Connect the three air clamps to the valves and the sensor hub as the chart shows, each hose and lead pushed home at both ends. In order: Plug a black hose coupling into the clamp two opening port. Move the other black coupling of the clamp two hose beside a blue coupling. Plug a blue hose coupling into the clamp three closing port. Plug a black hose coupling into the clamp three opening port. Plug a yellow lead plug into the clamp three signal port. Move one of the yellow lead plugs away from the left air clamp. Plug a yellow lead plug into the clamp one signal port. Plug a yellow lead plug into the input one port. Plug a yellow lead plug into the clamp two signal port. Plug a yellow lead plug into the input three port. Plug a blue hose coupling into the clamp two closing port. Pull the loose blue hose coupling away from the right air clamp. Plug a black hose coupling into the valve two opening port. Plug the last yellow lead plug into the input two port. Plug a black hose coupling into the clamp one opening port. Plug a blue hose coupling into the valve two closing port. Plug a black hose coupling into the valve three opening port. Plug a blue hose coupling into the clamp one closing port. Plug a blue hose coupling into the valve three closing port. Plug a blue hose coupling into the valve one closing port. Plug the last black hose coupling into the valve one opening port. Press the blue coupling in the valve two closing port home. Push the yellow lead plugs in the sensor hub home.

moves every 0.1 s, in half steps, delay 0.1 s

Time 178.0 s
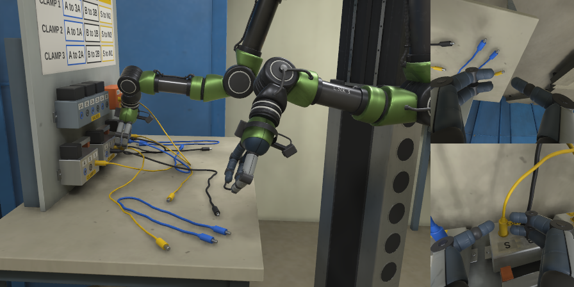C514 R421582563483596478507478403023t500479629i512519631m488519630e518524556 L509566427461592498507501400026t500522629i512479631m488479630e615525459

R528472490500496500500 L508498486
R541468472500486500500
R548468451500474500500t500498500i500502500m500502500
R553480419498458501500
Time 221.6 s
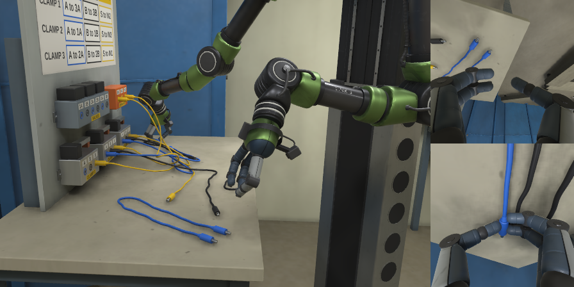C514 R437599650485598514429499429006t500490627i512515629m488513631e499510586 L510566425461592496510500400026t500522629i512479631m488479630e615525459

R532478518500512500500
R551470530500520500500
R568464541500526500500
R585468548500532500500
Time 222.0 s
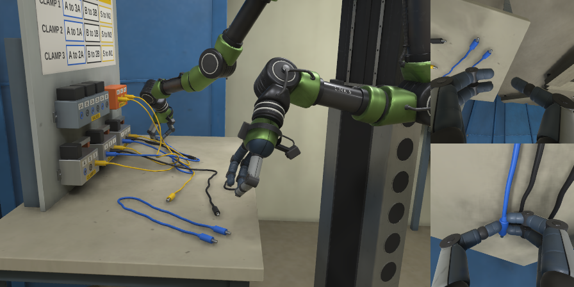C514 R443595654487598515424500435006t500491626i512514630m488513631e504513586 L510566425461592496510500400026t500522629i512479631m488479630e615525459

R599472549500538500500
R609482543500542500500
R616486539500544500500
R622494530502546499500
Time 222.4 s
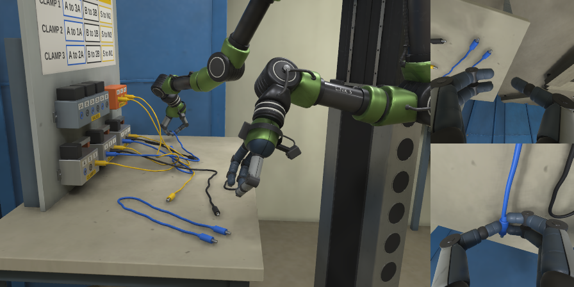C514 R458591661490598517412499452006t500491626i512514630m488513631e511516587 L510566425461592496510500400026t500522629i512479631m488479630e615525459

R622496524502546499500
R620498514499548498500
R615498507499548498500
R610498498499548498500
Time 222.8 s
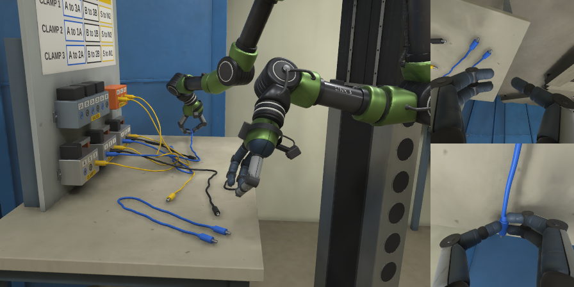C514 R478591665495598520403500476006t500491626i512514630m488513631e519519586 L510566425461592496510500400026t500522629i512479631m488479630e615525459

R605500491500548500500
R600500487500550500500
R598502483500548500500
R594504483499546498500
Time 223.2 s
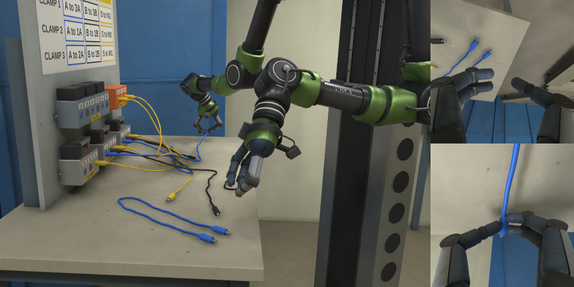C514 R495591664500598520400499504006t500491626i512514630m488513631e526521583 L510566425461592496510500400026t500522629i512479631m488479630e615525459

R589508482499542498500
R578514486499534498500
R566522489500526500500
R549526493
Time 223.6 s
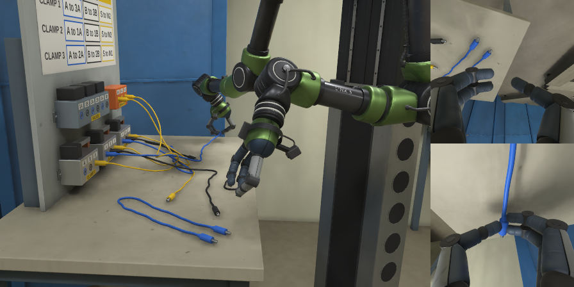C514 R509593662505598519403500526006t500491626i512514630m488513631e531523581 L510566425461592496510500400026t500522629i512479631m488479630e615525459

R532526495500508500500
R518522498
R508514499
hold
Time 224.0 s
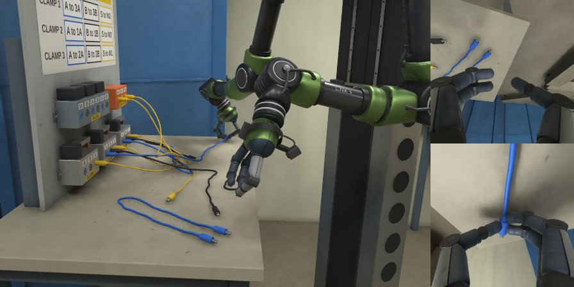C514 R514597661506598519405500531006t500491626i512514630m488513631e532523581 L510566425461592496510500400026t500522629i512479631m488479630e615525459

R502502499
hold
hold
hold
